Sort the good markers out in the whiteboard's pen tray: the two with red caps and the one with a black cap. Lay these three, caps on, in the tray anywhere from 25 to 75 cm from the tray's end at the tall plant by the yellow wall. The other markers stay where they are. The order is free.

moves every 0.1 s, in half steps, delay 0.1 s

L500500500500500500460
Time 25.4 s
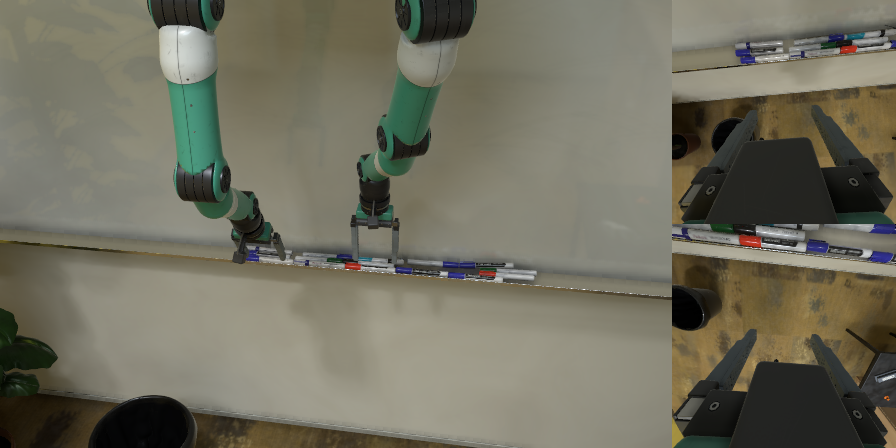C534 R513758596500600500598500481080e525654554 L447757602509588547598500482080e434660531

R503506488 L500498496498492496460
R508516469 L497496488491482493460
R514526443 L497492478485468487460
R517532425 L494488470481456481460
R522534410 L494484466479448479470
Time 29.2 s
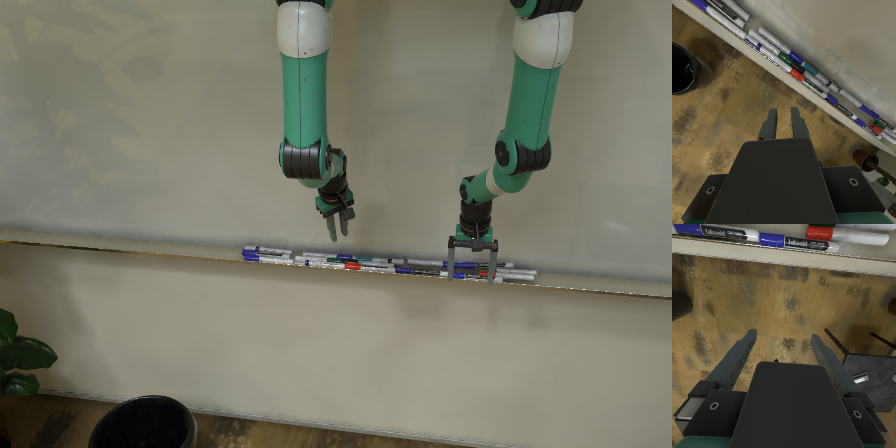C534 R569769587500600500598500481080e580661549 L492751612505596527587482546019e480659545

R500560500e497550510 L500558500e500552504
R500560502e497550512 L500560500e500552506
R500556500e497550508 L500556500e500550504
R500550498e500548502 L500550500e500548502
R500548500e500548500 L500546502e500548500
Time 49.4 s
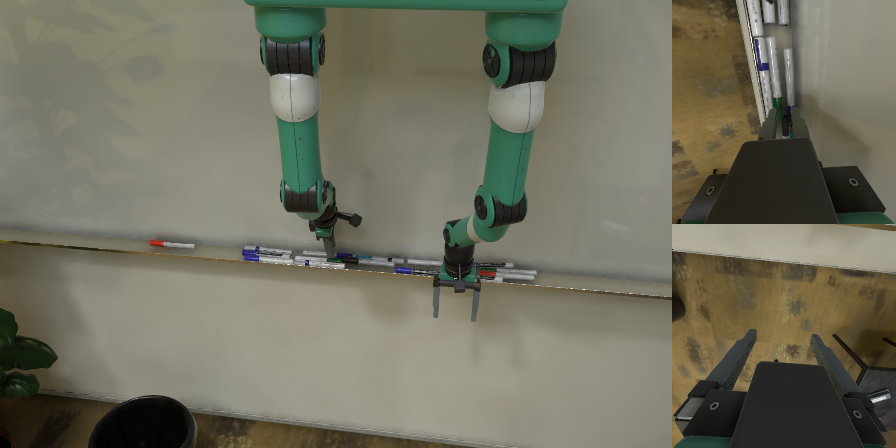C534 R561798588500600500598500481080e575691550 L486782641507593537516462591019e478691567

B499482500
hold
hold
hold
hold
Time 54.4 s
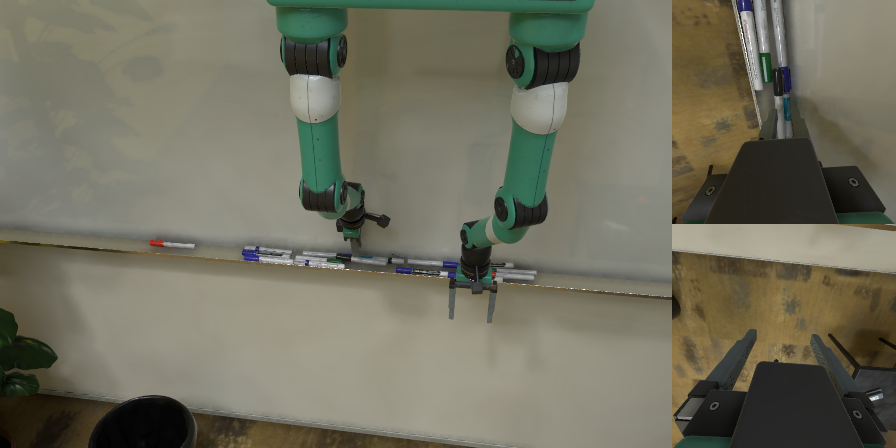C534 R571798587500600500598500481080e583691548 L503783640507592538517461591019e486691567

L512534499503504512500
L508538501503504510500
L504534506
L503524508
L500516506
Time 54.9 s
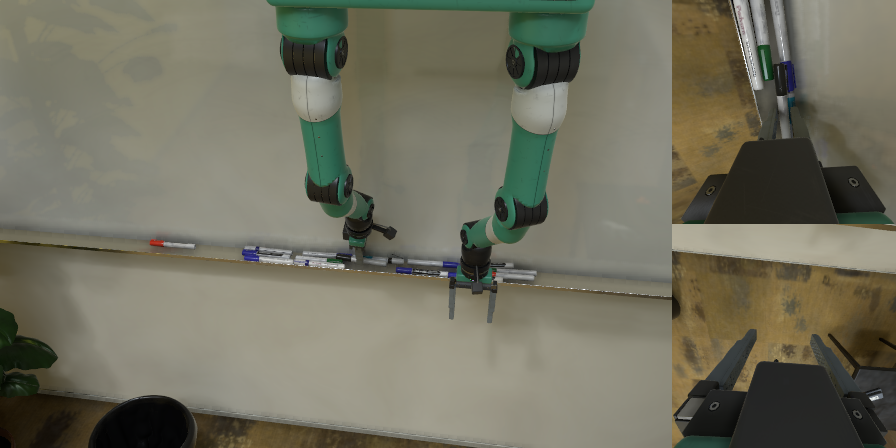C534 R571798587500600500598500481080e583691548 L505790640502592540522461589019e489690574

L500510502
L500504502
hold
hold
L500500500500500500481
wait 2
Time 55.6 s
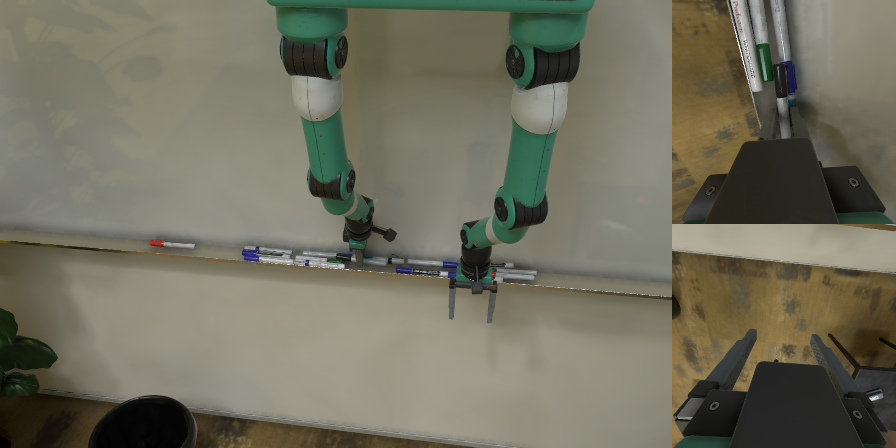C534 R571798587500600500598500481080e583691548 L505792641502592540522461589019e490690578

hold
hold
hold
L500498500
L500494500
L500490500
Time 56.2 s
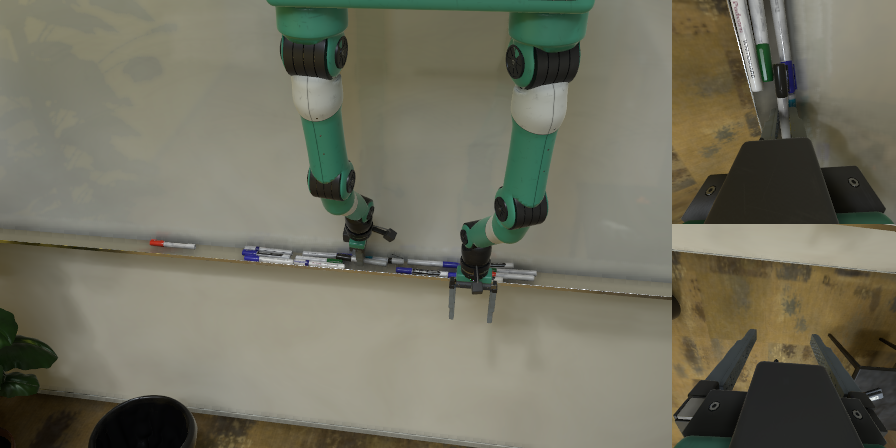C534 R571798587500600500598500481080e583691548 L506791641502592540522461589014e490690578

L500480498498500498500
L500472500
L496466500500498494500
L490466499499496492500
L486470497499496492500
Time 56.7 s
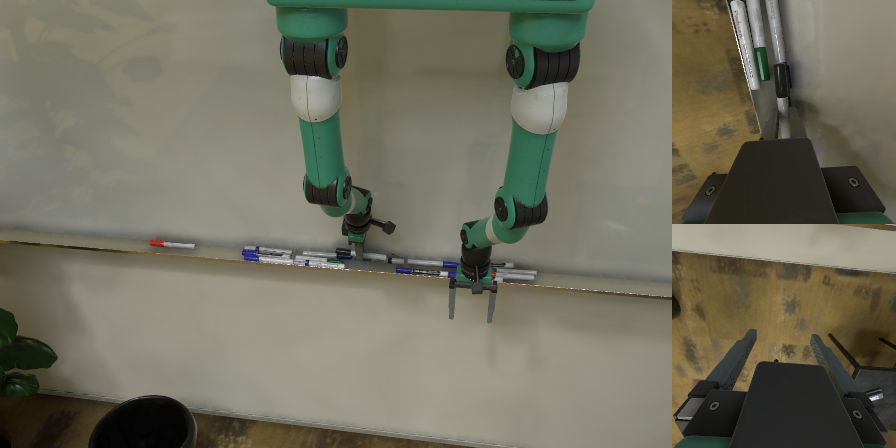C534 R571798587500600500598500481080e583691548 L505787641504592539521461590014e488690573

L488476495499496492500
L492484497
hold
hold
hold
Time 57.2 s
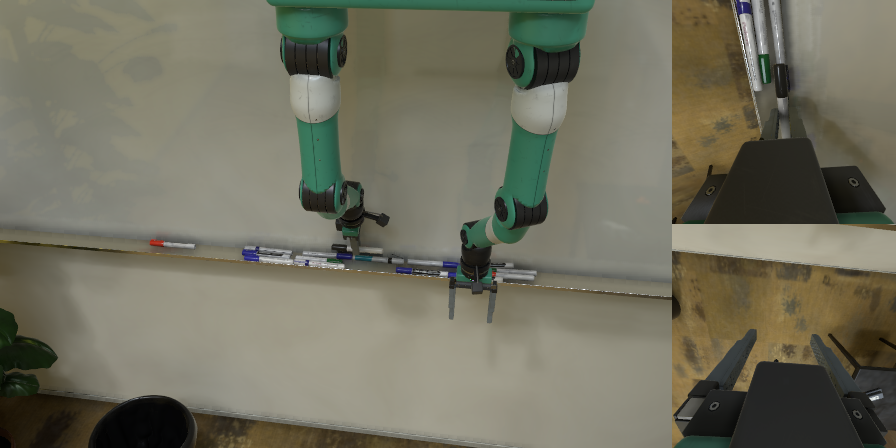C534 R571798587500600500598500481080e583691548 L503781640507592539517461590014e486691567

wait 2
B500505500
B500512500
B500522500
B500531500
B500540500
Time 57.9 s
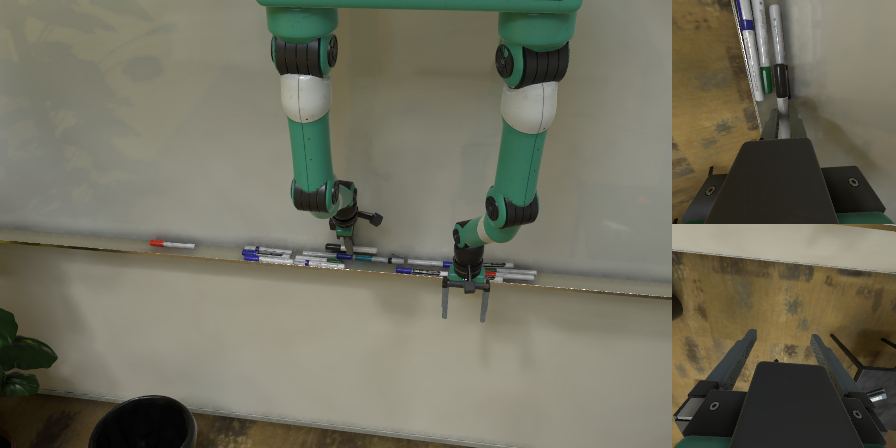C534 R565798588500600500598500481080e578691549 L497782641507592539517461590014e481691568

B500548500
L498500500 B500554500
B500560500
B500565500
B500568501
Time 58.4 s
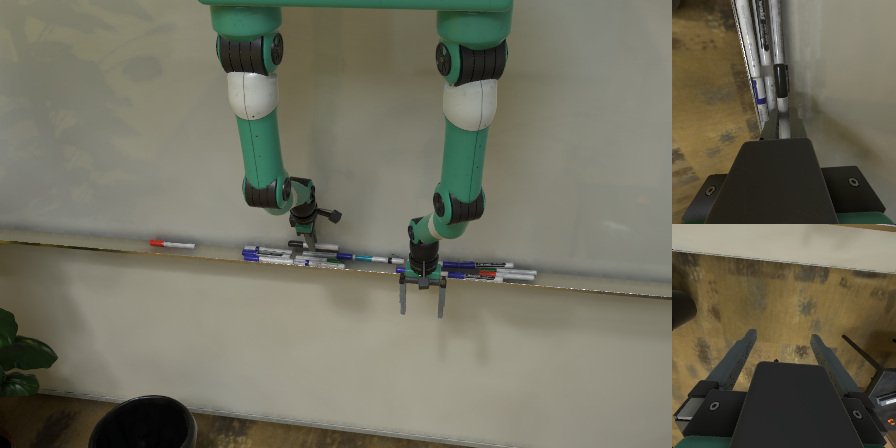C534 R538798593500600500598500481080e553691554 L470782646507592539517461590014e456691573

B500571501
B500572500
B500572500
B500571500
B501568500
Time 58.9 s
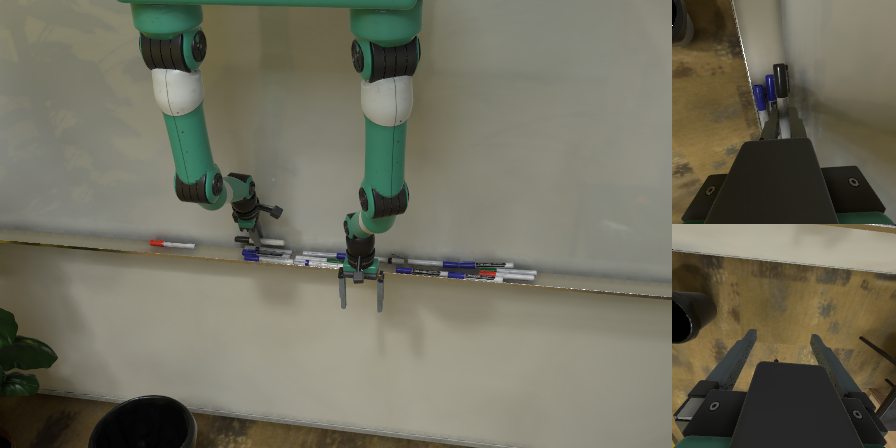C534 R505798599500600500598500481080e517691561 L437782653507592539517461590014e420691580

B501565500
B500560500
B500554500
B500547500
B500540501
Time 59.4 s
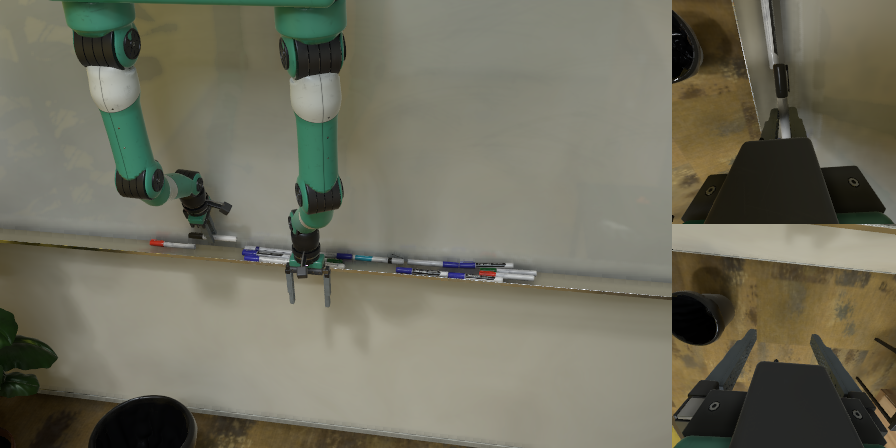C534 R469798606500600500598500481080e484691567 L402782659507592539517461590014e387691586

B500532501
B500523500
B500513500
hold
hold
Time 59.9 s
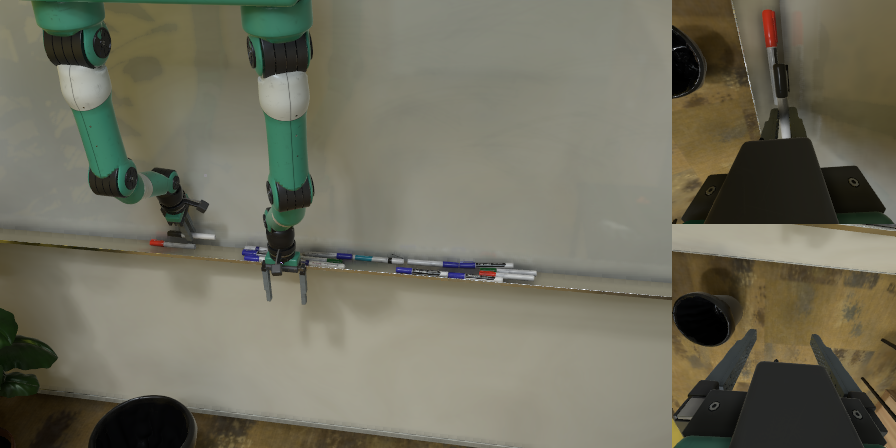C534 R457798609500600500598500481080e469691570 L389782662507592539517461590014e372691589

hold
hold
hold
hold
L474504500
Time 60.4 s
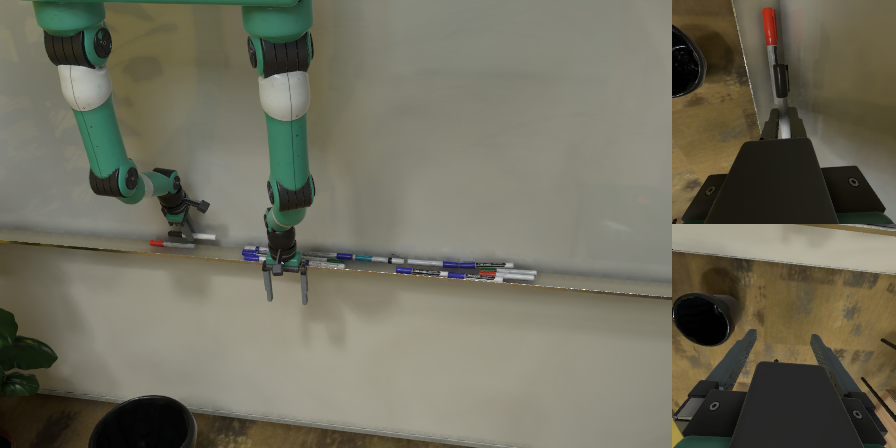C534 R457798609500600500598500481080e469691570 L389782662507592539517461590014e372691589

L448510499498500500500
L428520501
L428528501496500502500
L440534502496500502500
L458536499494500502500
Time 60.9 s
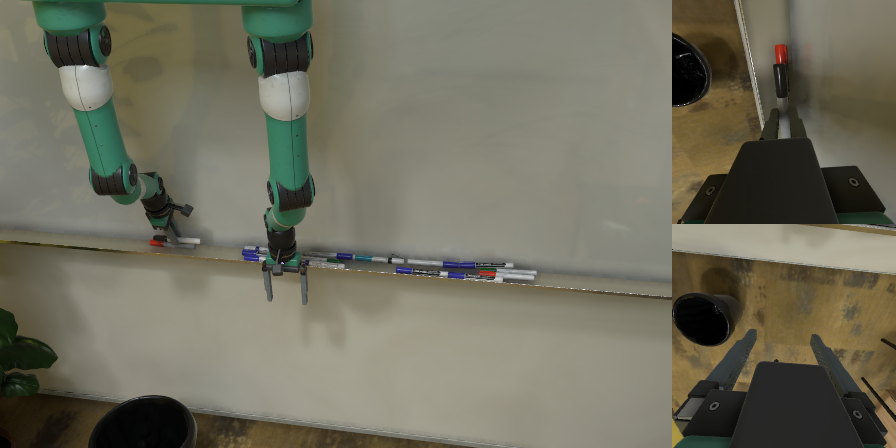C534 R457798609500600500598500481080e469691570 L377786662508593537517462591014e372691590

L478532499
L490526499
L498518498
L500510500
hold
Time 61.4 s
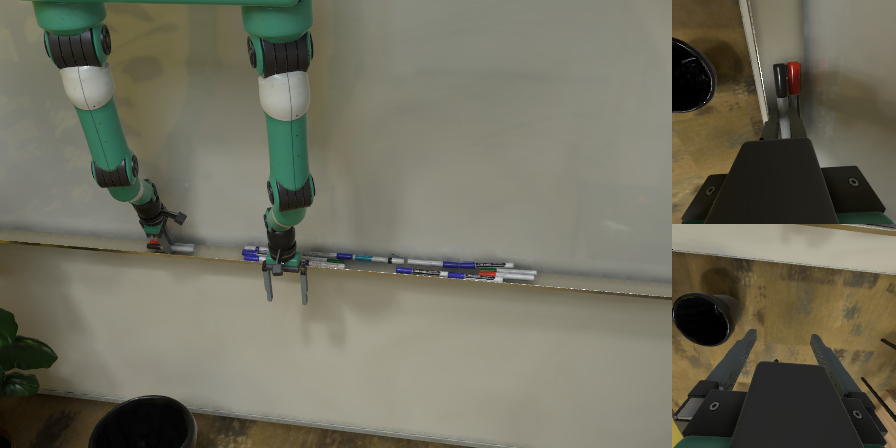C534 R457798609500600500598500481080e469691570 L373792662507593535517464592014e371690598

L500502500
hold
hold
hold
L500500500500500500510
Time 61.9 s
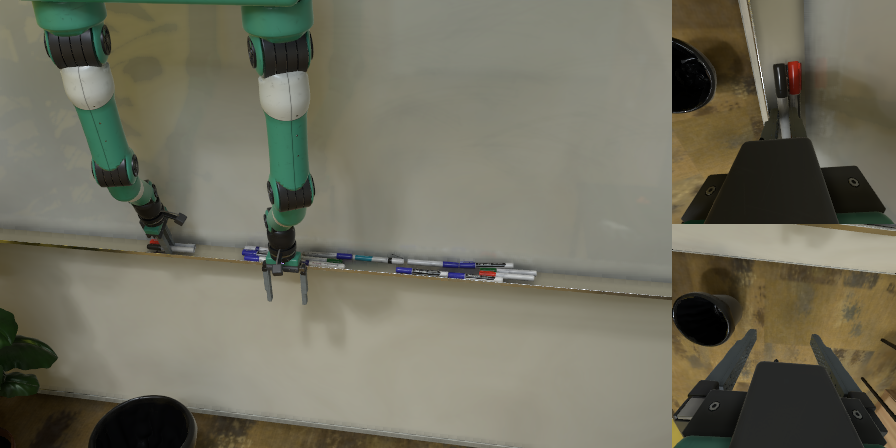C534 R457798609500600500598500481080e469691570 L373792662507593535517464592014e371690598

L500500500500500500505
L500498498
L500496498
L498492494
L500484494
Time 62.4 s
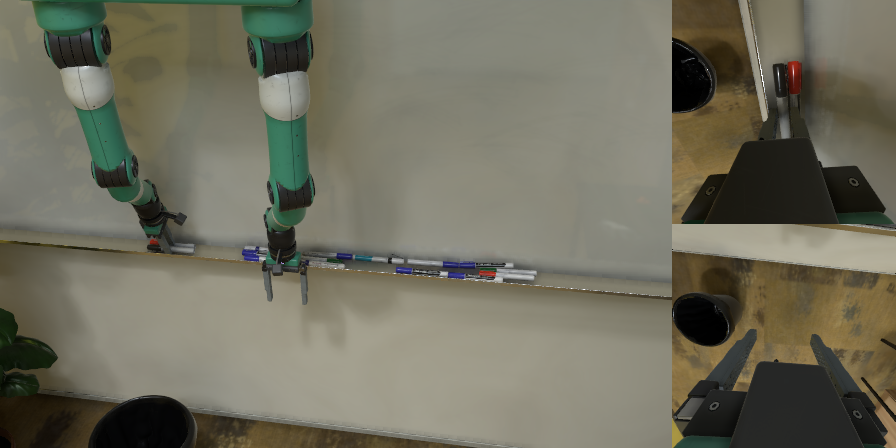C534 R457798609500600500598500481080e469691570 L373792662507593535517464592019e371690597

L499474492
L503466492
L519464491
L543468485
L569476479
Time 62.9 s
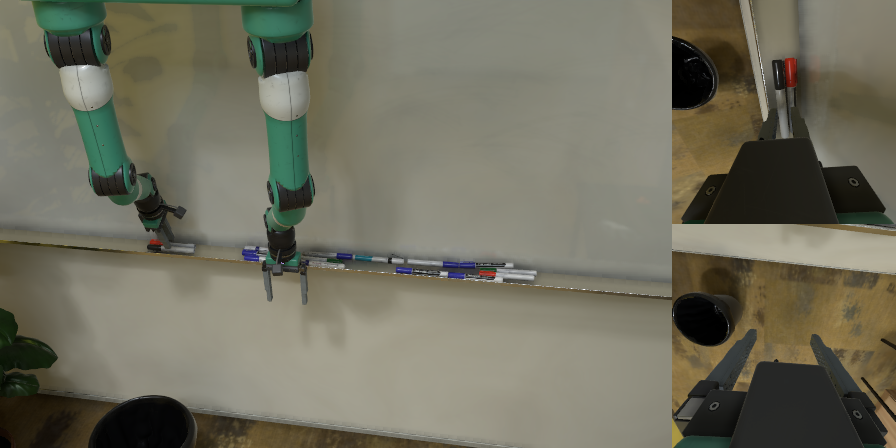C534 R457798609500600500598500481080e469691570 L373786660507593535517464592019e372691590

L586484474
L594492474502500498500
L598498471
L598500471502500498500
L596500472
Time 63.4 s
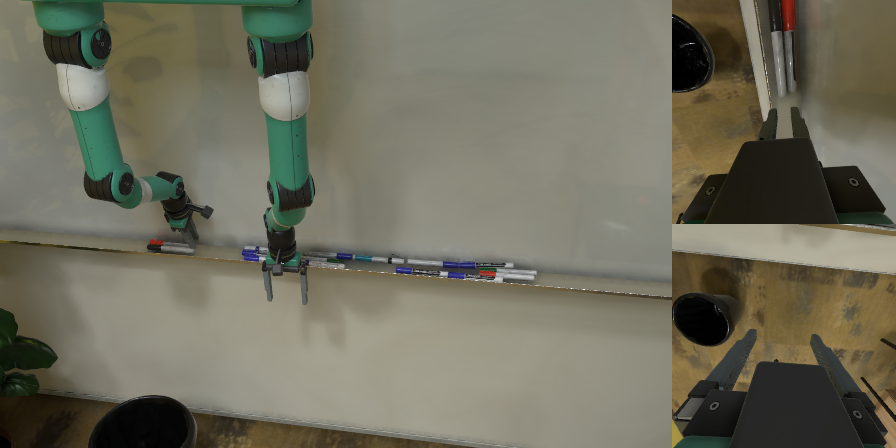C534 R457798609500600500598500481080e469691570 L392782654506593536517463591019e371691584

L583500476
L563502482500500498500
L535502490
hold
hold
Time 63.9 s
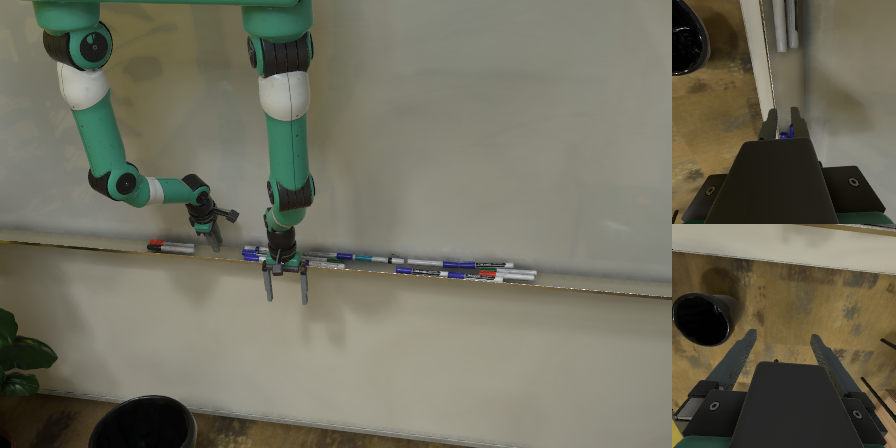C534 R457798609500600500598500481080e469691570 L409782649507593537517463591019e373691588

L500500500
hold
B500499500
B500496500
B500491500
B501484500
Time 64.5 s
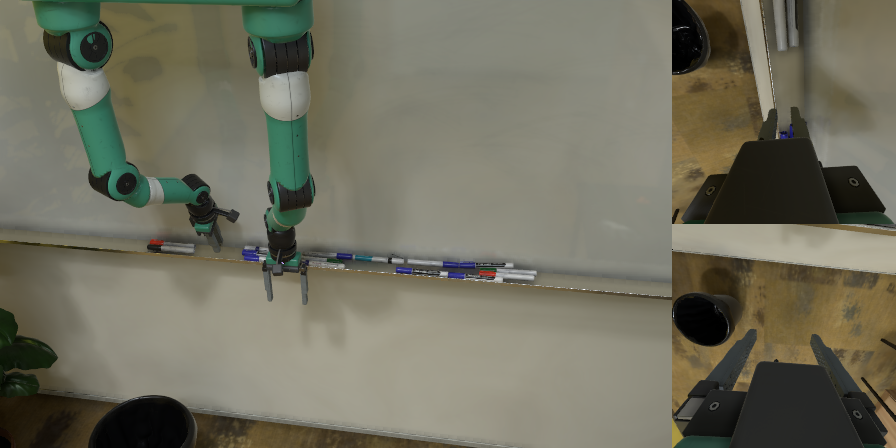C534 R458798609500600500598500481080e470691570 L410782649507593537517463591019e373691588

B501477499
B501470499
B501464499
B502458499
B502452499
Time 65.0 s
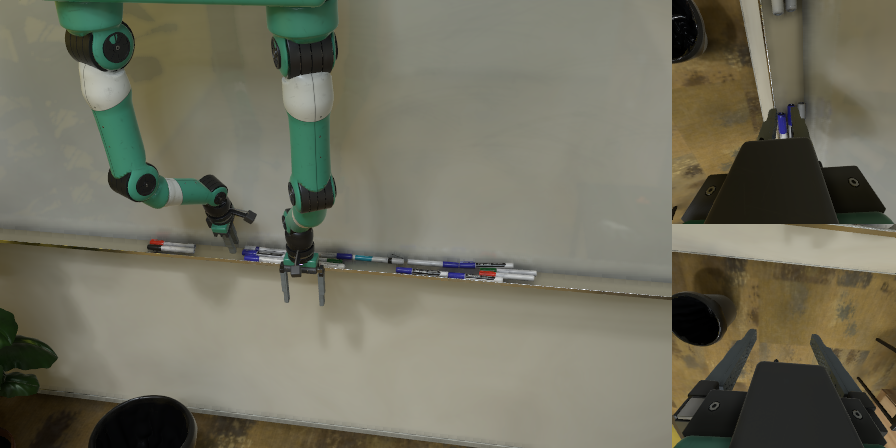C534 R470798607500600500598500481080e482691568 L423782647507593536517463591019e386691586

B502447499
B502443499
B502438498
B503434498
B503431498
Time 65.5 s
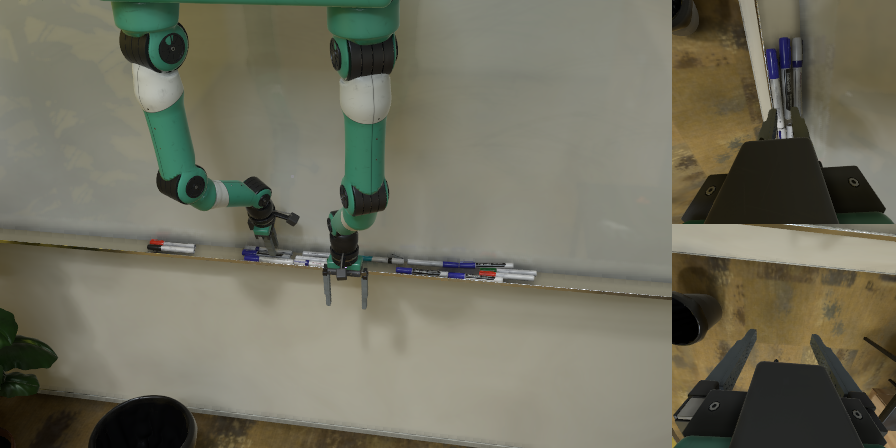C534 R498798602500600500598500481080e510691564 L451782643507593536517463591019e414691582

B503429499
B503427499
B503426498
B503425498
B502424498
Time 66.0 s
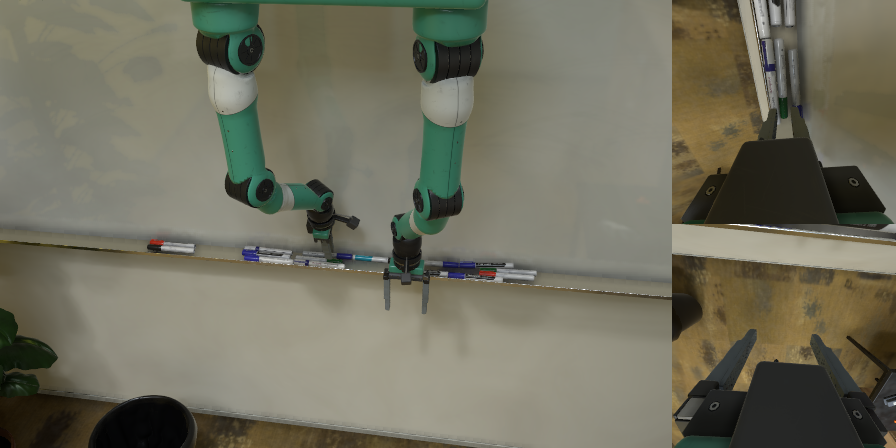C534 R536798596500600500598500480080e547691558 L489782637508593536518463591019e451691576

B502425498
B503426498
B503428499
B503430499
B502433498
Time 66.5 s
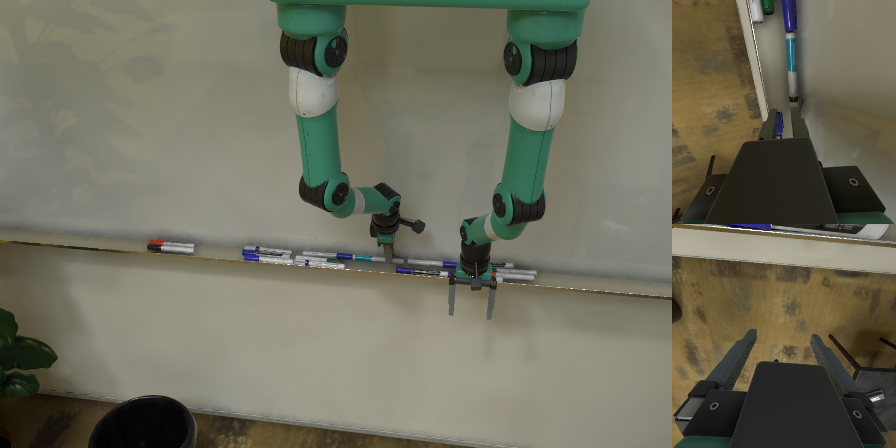C534 R575798590500600500598500479080e586691551 L528782631508593536519463591019e490691570

B502437498
B502441499
B503446499
B502451499
B502456499
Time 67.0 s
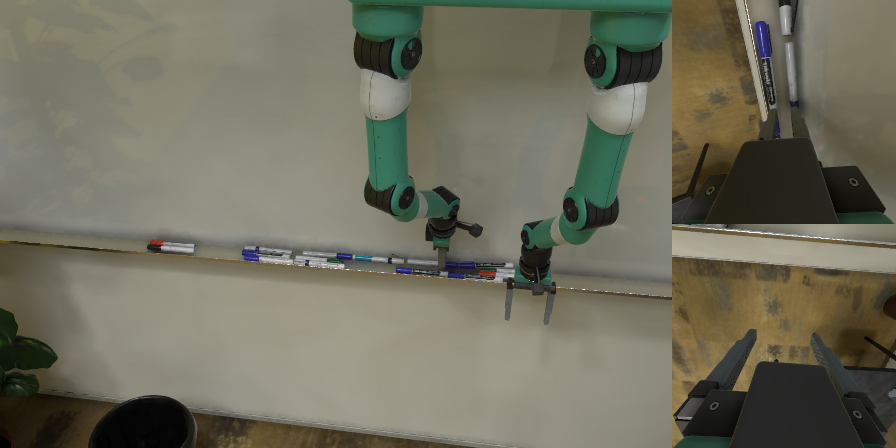C534 R607798584500600500598500479080e618691545 L561782625508593536519463591019e522691565

B501462499
B501468499
B501474499
B501481500
B501488500
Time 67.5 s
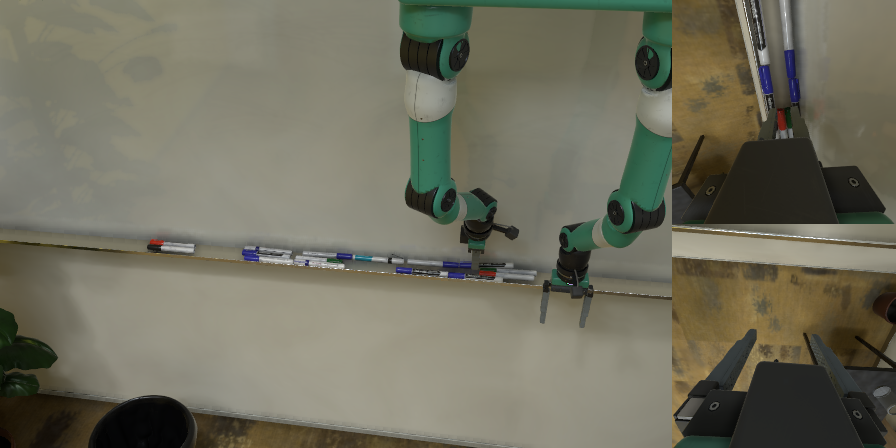C534 R626798580500600500598500479080e637691542 L580782622508593536519463591019e541691562

hold
hold
hold
hold
hold
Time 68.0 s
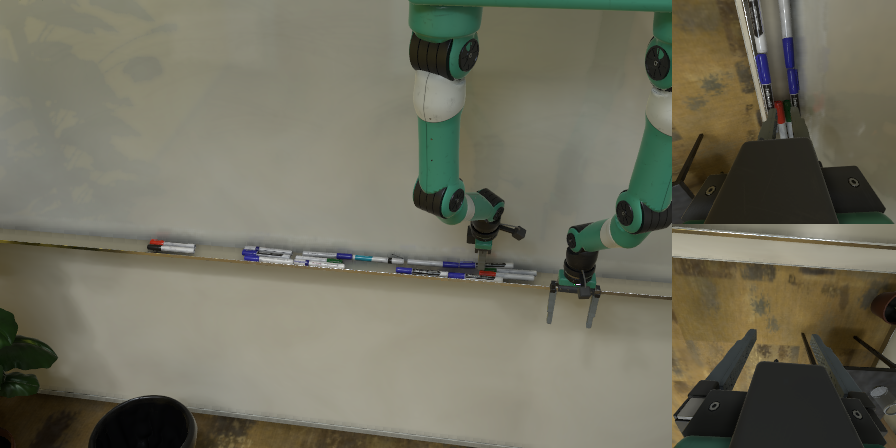C534 R629798580500600500598500479080e640691541 L582782622508593536519463591019e544691561

L528502494
L553504490500498500500
L577510487502498500500
L577514487502496500500
L561516490502496500500
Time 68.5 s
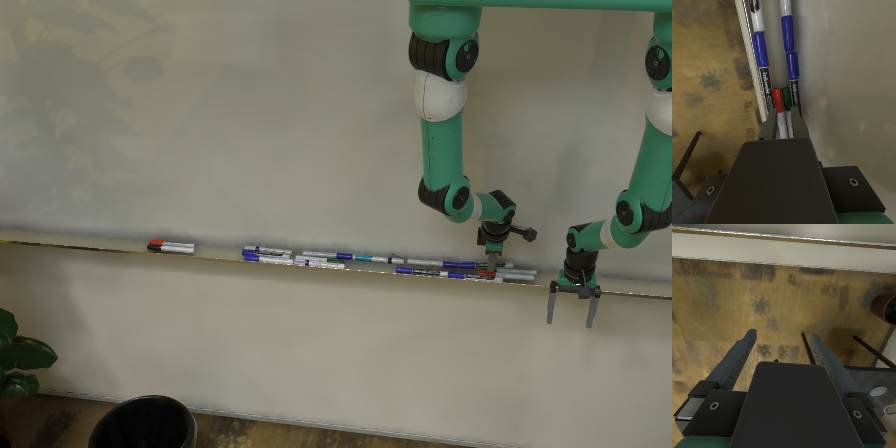C534 R629798580500600500598500479080e640691541 L590783621508593537519462591019e548691565

L544516493502496498500
L522512497
hold
L502500500500500500500
hold
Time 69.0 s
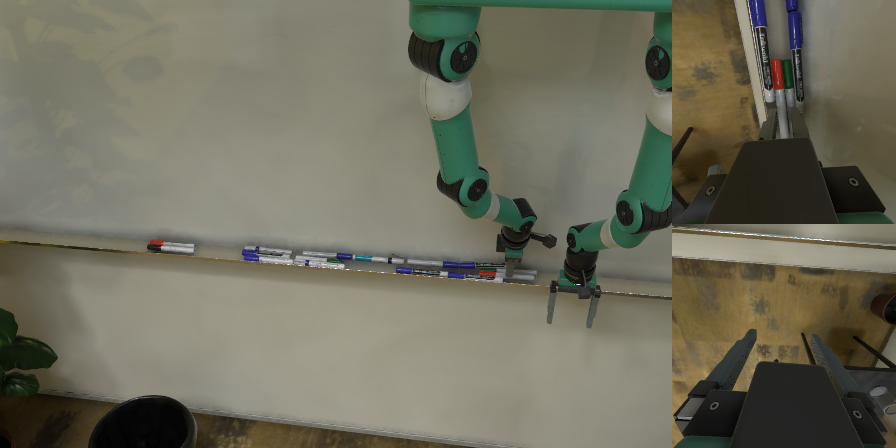C534 R629798580500600500598500479080e640691541 L600786619507592539516461591019e557689570

hold
L500502500
R500508500e500508500 L500508500e500508500
R500516500e500516500 L500516500e500516500
R500520500e500522500 L500520500e500522500
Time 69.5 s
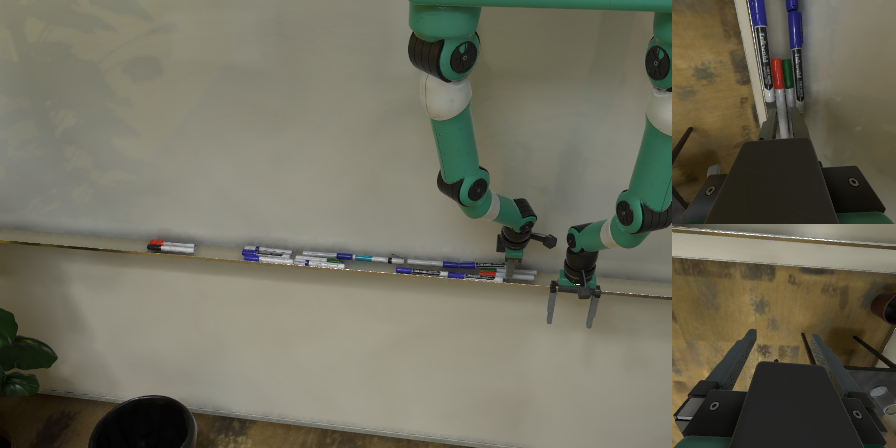C534 R629799580500600500598500479080e640691541 L600786619507592539516461591019e558689570

R500512500e500514498 Le500514500
hold
hold
hold
L500510504
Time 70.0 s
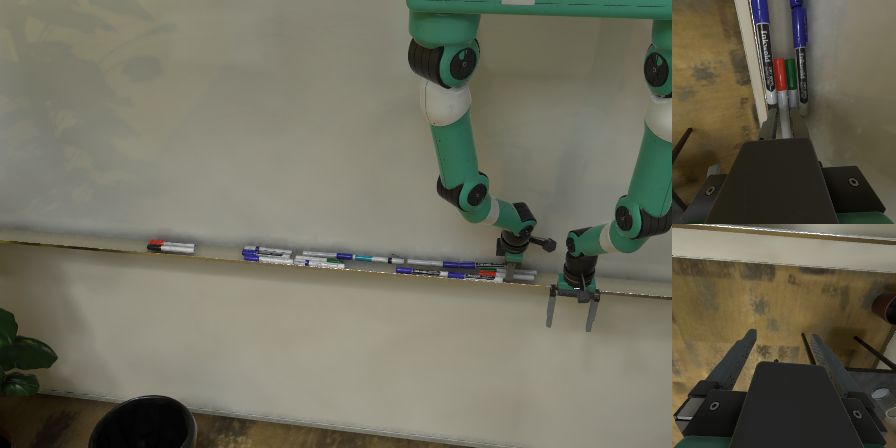C534 R629801580500600500598500479080e640694541 L600789619507592539516461591019e557692570

L498518506
L501520508
L500516506
hold
L500504502
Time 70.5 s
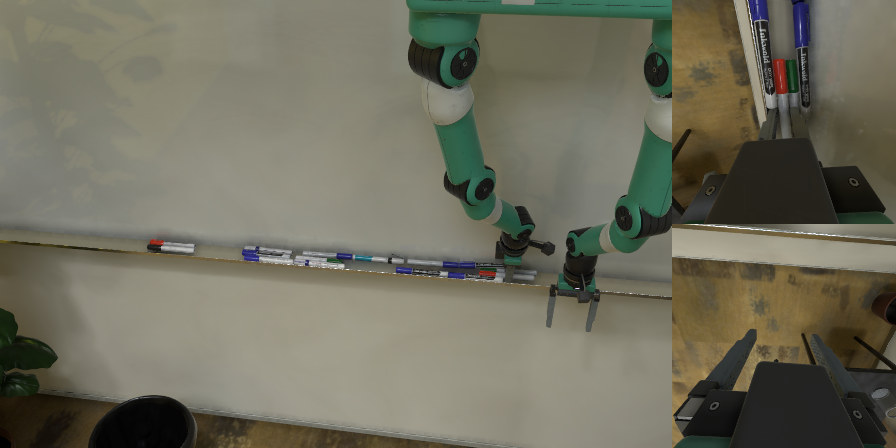C534 R629801580500600500598500479080e640694541 L600792620507592539516461591019e561691573

hold
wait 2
L500502502498500500481
hold
hold
L500504498500500500500
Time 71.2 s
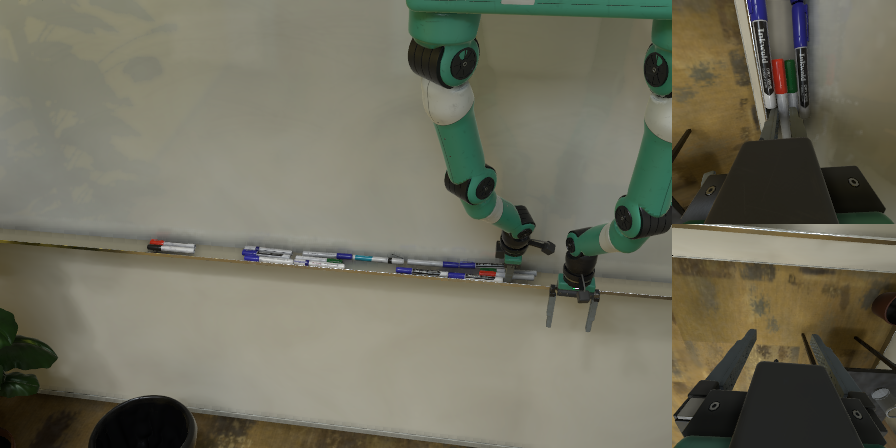C534 R629801580500600500598500479080e640694541 L600792620507592538516461591015e562690573

L500502498
L500496498
L500482500
R500500500 L498464500
L498460500
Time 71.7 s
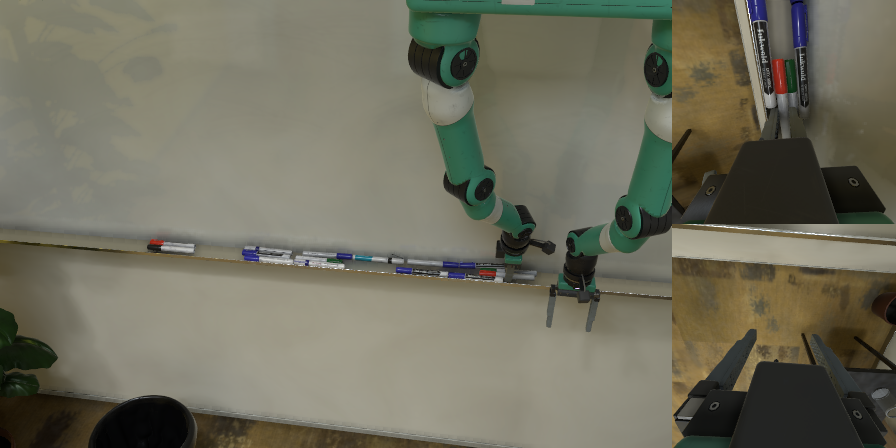C534 R629801580500600500598500479080e640694541 L600791620507592538516461591014e560691572

L498474498
L500490500
hold
hold
hold
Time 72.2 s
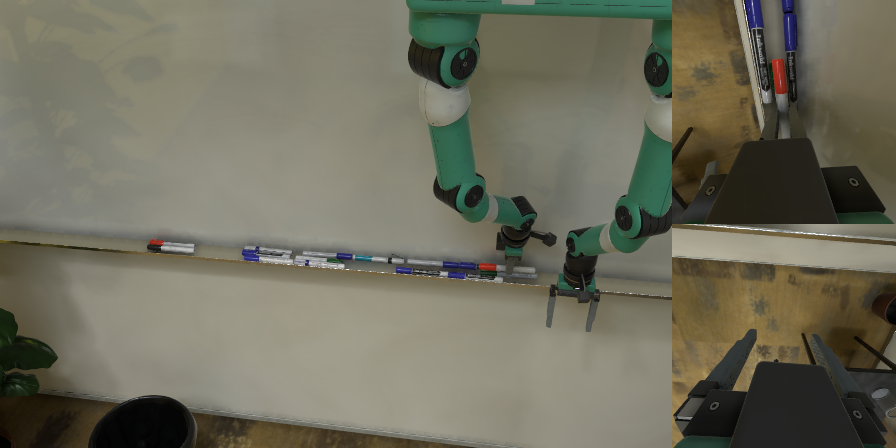C534 R629801580500600500598500479080e640694541 L600786620507592538516461591014e556692569

hold
R500494500e500494500 L500492500e500494500
R500484500e500484500 L500484500e500484500
R500480500e500480500 L500480500e502478500
R500486500e500486500
hold
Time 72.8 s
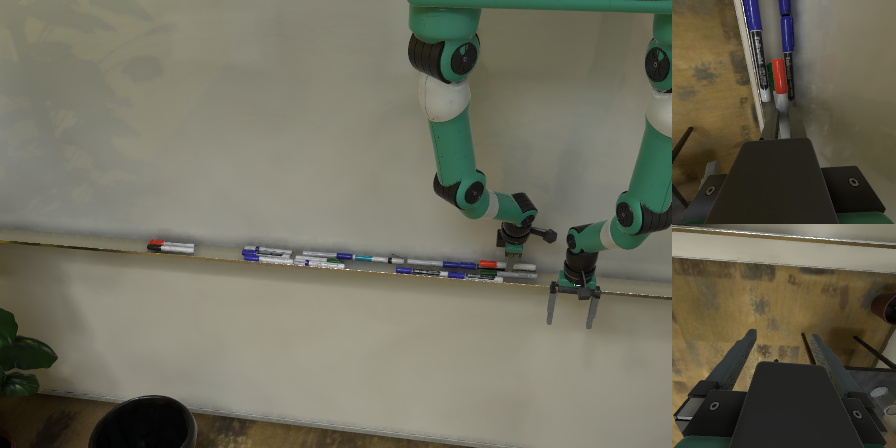C534 R629799580500600500598500479080e640692541 L600783620507592538516461591014e555690569

hold
L500498500
hold
hold
L478498503
L452498507
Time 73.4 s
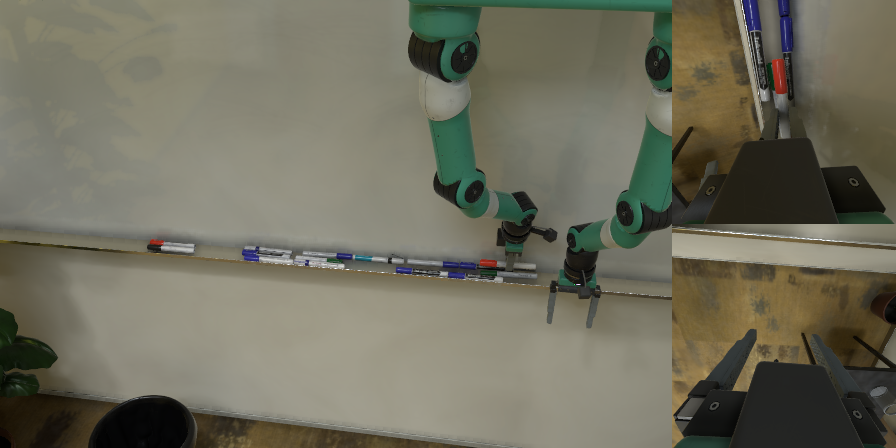C534 R629798580500600500598500479080e640691541 L600783620507592538516461591014e555690569

L421498513
L405498516
L397498519
L393498517
L393500517
